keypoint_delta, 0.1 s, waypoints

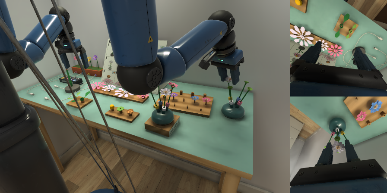R 301 273 593, 37 91 20, -55 4 84, 36. L -354 244 800, 2 99 10, -98 0 20, 94. Base. Camera 455, -3 48 88, 100 7 0

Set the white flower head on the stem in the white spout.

R500512498497500504502500497 L500501500500500501500499499 B500500500
